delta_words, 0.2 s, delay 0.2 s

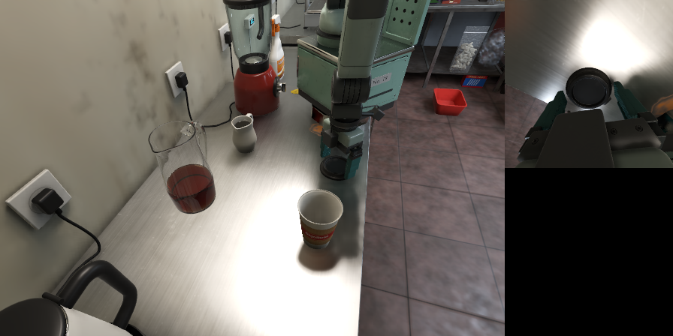R 183 509 540, 0 100 0, -44 0 90, 91. Camera 534, -6 68 73, 100 9 0

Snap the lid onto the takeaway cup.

R down 3 tipaway 0 close 3
